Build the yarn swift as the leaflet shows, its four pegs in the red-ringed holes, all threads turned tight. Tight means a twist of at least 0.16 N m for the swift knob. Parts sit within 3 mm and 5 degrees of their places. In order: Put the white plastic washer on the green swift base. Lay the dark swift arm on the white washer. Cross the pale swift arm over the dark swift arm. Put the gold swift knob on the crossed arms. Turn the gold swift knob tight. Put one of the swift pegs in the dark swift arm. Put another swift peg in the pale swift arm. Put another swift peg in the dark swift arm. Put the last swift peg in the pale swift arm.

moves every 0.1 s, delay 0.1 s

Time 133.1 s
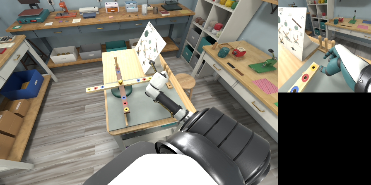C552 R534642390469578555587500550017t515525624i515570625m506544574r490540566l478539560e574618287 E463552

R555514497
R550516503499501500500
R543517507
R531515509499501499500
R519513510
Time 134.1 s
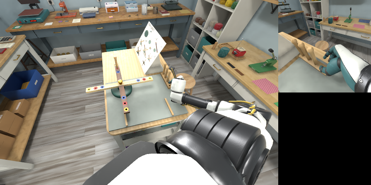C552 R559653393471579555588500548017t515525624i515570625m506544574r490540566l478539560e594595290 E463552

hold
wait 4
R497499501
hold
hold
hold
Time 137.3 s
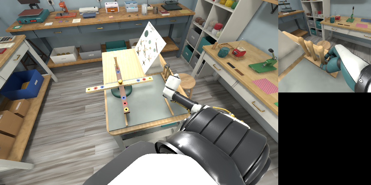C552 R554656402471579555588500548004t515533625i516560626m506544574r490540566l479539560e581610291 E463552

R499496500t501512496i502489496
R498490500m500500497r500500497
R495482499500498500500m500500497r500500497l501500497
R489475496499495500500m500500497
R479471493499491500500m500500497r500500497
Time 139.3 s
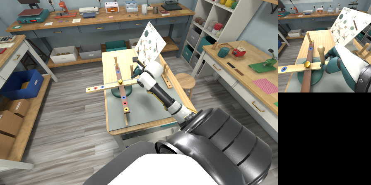C552 R479628383439579503505500600004t515534624i516560625m507545563r490543556l478542551e552625296 E463552

R445496492501479500500
R446498492501480500500
R447500493500480500500
R447501493500480500500
R448502494500480500500
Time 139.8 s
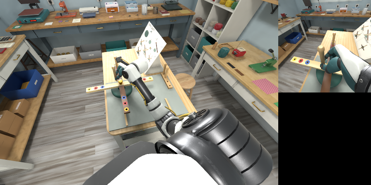C552 R456628379441579484474500597004t515534624i516560625m507545563r490543556l478542551e526626299 E463552

R448503494500480500500
R449505494500480500500
R450506493501480500500
R454508494501482500500
R458509494500484500500
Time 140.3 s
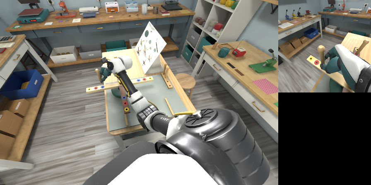C552 R430633376450579464441500581004t515534624i516560625m507545563r490543556l478542551e506618305 E463552

R469512495500488500500
R482513497500493500500
R493512498
R498506498
R500501498501500501500
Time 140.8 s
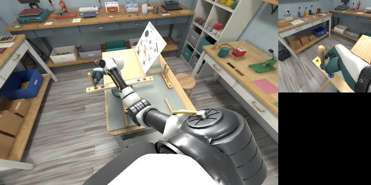C552 R423638375454579459434500575004t515534624i516560625m507545563r490543556l478542551e499614307 E463552

hold
hold
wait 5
R501498498
hold
hold
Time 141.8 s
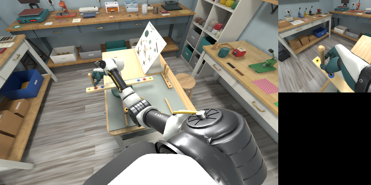C552 R423638375453579460434500575004t515534624i516560625m507545563r490543556l478542551e500614307 E463552

R500498498
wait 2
R499501499
R499505499
R499507499
R500507498
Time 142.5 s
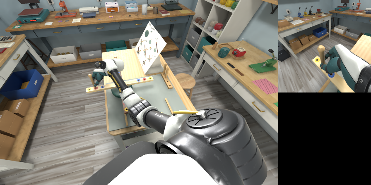C552 R423640375453579460434500575004t515534624i516560625m507545563r490543556l478542551e500615307 E463552

R500507498
R500507498
R500505499
hold
hold
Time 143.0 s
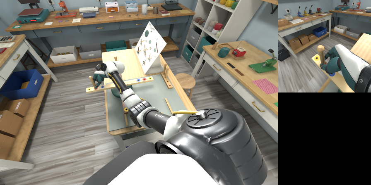C552 R423643375453579460434500575004t515534624i516560625m507545563r490543556l478542551e500615306 E463552

hold
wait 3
R500499498t501506499i500494499
Rt499500500i500499500
Rt500498500i500502500
Rt500496500i500504500
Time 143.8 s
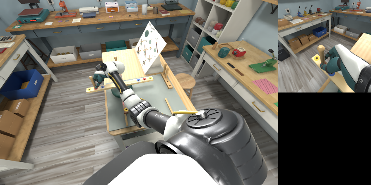C552 R423644375453579460434500575005t515533625i515561626m507545563r490543556l478542551e500615306 E463552

Rt501492499i500509499m500500502r500499502l500499501
Rt500492500m500497504r500497503l501497503
Rt500495500m500500505r500498506l501498505
Ri499502500m500500506r500499504l500499504
R502497501m500500506r500500503l500500502
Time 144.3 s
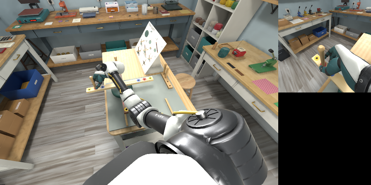C552 R423644375453579460434500575017t515524624i516569625m507544567r490540560l479539554e500615306 E463552

R506494504m500500506r500500502l500500503
R515491509500502500500m500500502r500500502
R524488511500505500500m500500502r500500502l500500503
R535487512500510499500r500500502
R543487511500514499500r500500502
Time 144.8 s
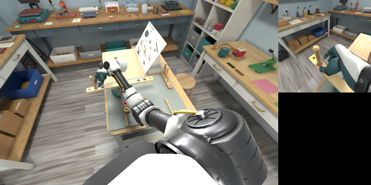C552 R432640379451579463439500579017t515524624i515570625m507543573r490540564l478539559e507617308 E463552

R548487510500518500500r500500502l501500501
R549488509500519500500
R548489507500520500500
R547491505500520499500
R547493504500520499500
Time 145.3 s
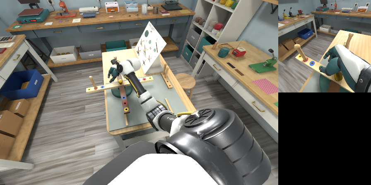C552 R453635385443579478464500593017t515524624i515570625m507543573r490540566l479539559e526624303 E463552

R547495503500520499500
R548497502500520498500
R548499501500520498500
R549500500500520498500
R548501499500520498500
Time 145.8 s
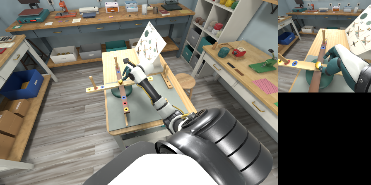C552 R478635387441581500501501600017t515524624i515570625m507543573r490540566l479539559e546625297 E463552

R548502499500520498500
R549504499500520498500
R551506501500520498500
R553507503500519499500
R554508505500518499500
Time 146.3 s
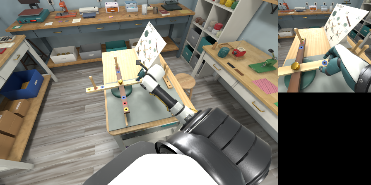C552 R501637388446582517531500595017t515524624i515570625m507543573r490540566l479539559e568619293 E463552

R554509507500517500500
R553510509500516500500
R553511512501514501500
R553511514501513501500
R552512515501512501500
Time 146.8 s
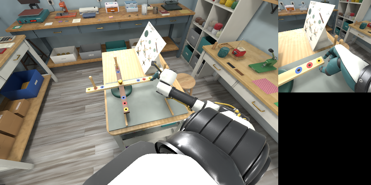C552 R530643394452582533556500583017t515524624i515570625m507543573r490540566l479539559e590598294 E463552

R551512515501511502500
R551513516502511502500
R546513516501510502500
R540512515501509501500
R529510513501507501500
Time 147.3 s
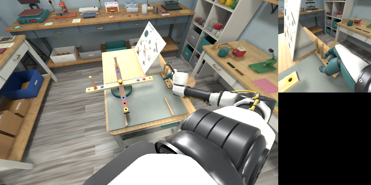C552 R553650402456580542569500572017t515524624i515570625m507543573r490540566l479539559e595588297 E463552

R517509511
R506507508501502500500
R500504504
R498501501500501500500
hold
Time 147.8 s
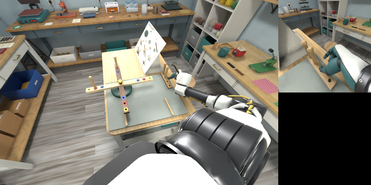C552 R558653406457579544572500569017t515524624i515570625m507543573r490540566l479539559e591595295 E463552

hold
hold
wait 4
R498498500
hold
hold
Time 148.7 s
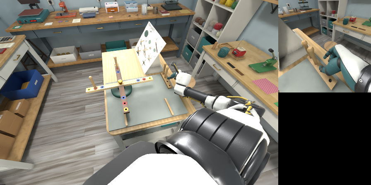C552 R558653406457579544572500569017t515524624i515570625m507543573r490540566l479539559e591596295 E463552

hold
R497500502
R493502506
R489504510
R486505513
R487504512
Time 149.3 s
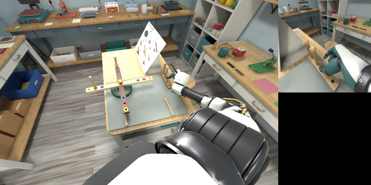C552 R555655410457579544572500569017t515524624i515570625m507543573r490540566l479539559e584604296 E463552

R489502510
R493500505
R496499502
hold
hold
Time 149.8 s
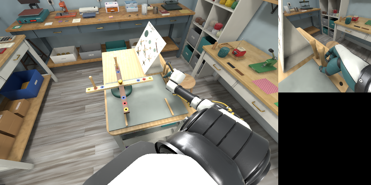C552 R552656413457579544572500569017t515524624i515570625m507543573r490540566l479539559e579608297 E463552

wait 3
Rt500505500i500496500
hold
Ri500496500
Rt499504500i500496500
Rt499504500i500496500
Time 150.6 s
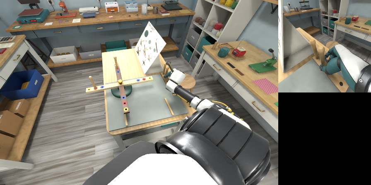C552 R552656413457579544572500569010t515529624i515566625m507543573r490540566l479539559e579608297 E463552

Rt500504500i501496500
Rt500504500i500496500
Rt500504500i500496500
Rt500502500i500496500
Rt500503499i500497499
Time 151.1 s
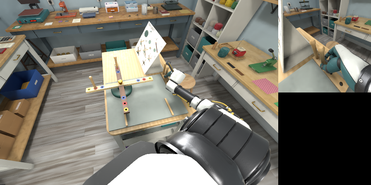C552 R552656413457579544572500569004t515533625i515562626m507543574r490540566l479539559e579608297 E463552

Rt501507498i501493498m500500498r500500498l500500498
Rt502512496i502490496m500500497r500500497
R499496499t501511496l501500497
R499490499t501512496i502489496m500500497r500500497
R496483495500498499500m500500497r500500497l501501498
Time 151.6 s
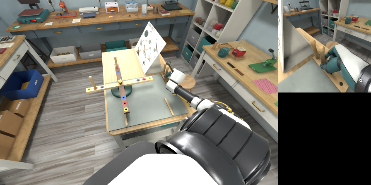C552 R552654413457579544572500569002t515535624i516561625m507544570r490540562l479539556e580607297 E463552

R490480488500495499500i501489497m500500497l500500498
R481483477500490500500m500500497r500500497l500500498
R473490467500486500500
R467498460500482500500m500500497r500501497l500501498
R464504457500480500500
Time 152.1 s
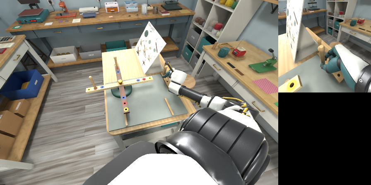C552 R542649401451579537559499580002t515535624i515561625m507544566r490540559l479540554e591596295 E463552

R463506458500480501500m500500497r500501498l500501498
R461506459500479501500
R460503462499479500500m500501498r499501498l500501498
R459499465499479500500
R458494471500479500500
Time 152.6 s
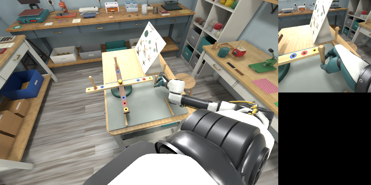C552 R523652381441579518529500596003t515535624i515561625m507545563r490542556l478541551e595595289 E463552

R457488477500479500500
R455482482500479500500
R455478486500480500500
R455476485500480500500
R457476481500479500500
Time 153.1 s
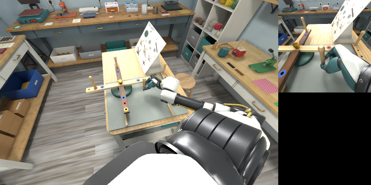C552 R502644371438579497495500600003t515535624i515561625m507545563r490542556l478542551e590601290 E463552

R459478475500479500500
R461480468500479500500
R463483463500479500500
R465485460500480500500
R468489461500481500500
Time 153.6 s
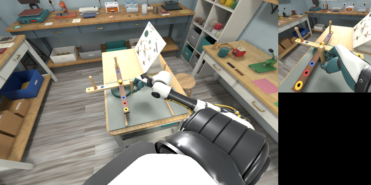C552 R484635355443579477462500592003t515535624i515561625m507545563r490542556l478542551e583609291 E463552

R471494464500483500500
R478501473500487500500
R486508484500492500500
R493509493
R498507498
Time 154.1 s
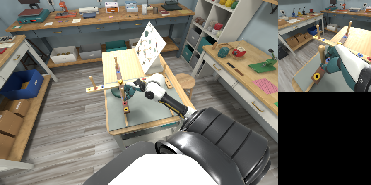C552 R476636344448579466445499583003t515535624i515561625m507545563r490542556l478542551e572620286 E463552

hold
hold
hold
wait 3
R499502499
R499505498
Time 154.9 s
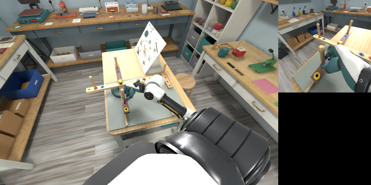C552 R476638343448579466445499584003t515535624i515561625m507545563r490542556l478542551e572620286 E463552

R499508498
R499508499
R499508500
R498507500
R498505499
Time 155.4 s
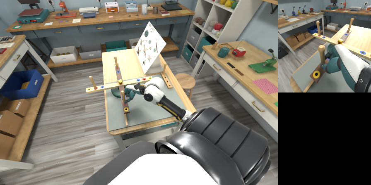C552 R476642343448579466445500584003t515535624i515561625m507545563r490542556l478542551e570622283 E463552

R498502499
R499500500500500499500
hold
R499499500
hold
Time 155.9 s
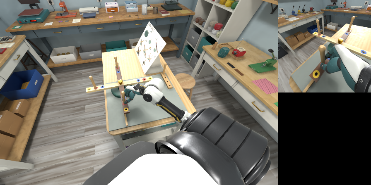C552 R476643343449579466445500584003t515535624i515561625m507545563r490542556l478542551e569623283 E463552

hold
hold
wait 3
R499500499502500500500
R499499498503500501500
R499499498503500501500
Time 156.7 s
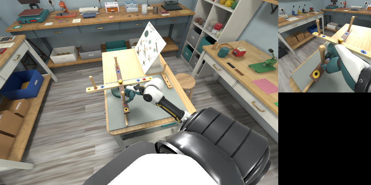C552 R476643343449579467445499584003t515535624i515561625m507545563r490542556l478542551e570623282 E463552

Rt502510497i502488496r500501500
hold
hold
hold
hold
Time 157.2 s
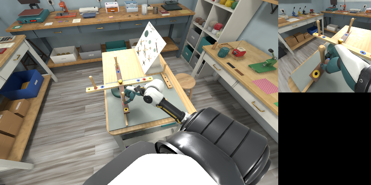C552 R476643343448580469445497583004t515534624i516561626m507545563r490543556l478542551e570623281 E463552

hold
Rt501505499i501494499
Rt500501500i500499500
Rt500498500i500502500
Rt500496500i500504500
Rt500491500i500508500m500500502r500499502l500499501
Rt500491500i500508500m500497504r500497503l501497503
Rt500494500i500505500m500498508r500498506l501498505
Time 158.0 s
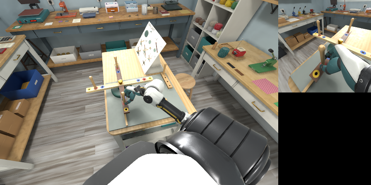C552 R476643343448580469445497583016t515525624i516569626m507543566r490541558l478540553e570623281 E463552

Rt500498500m499499507r500499504
Rm499501506r500500503
Rm499501504r500500502l500501503
R501498502i499499500m500500502r500500502
R507495505m500501502r500500502
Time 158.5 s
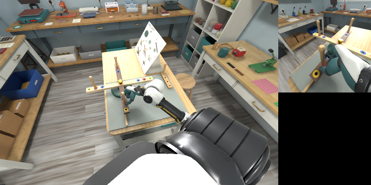C552 R476643344448580469445497583017t515524624i515570626m506543573r490540563l478540558e570622281 E463552

R515495510500502499500r500500502l500500501
R524498516500505499500r500500502
R533506522500510500500r500500502l500499501
R539514525500514500500
R543519527500518500500
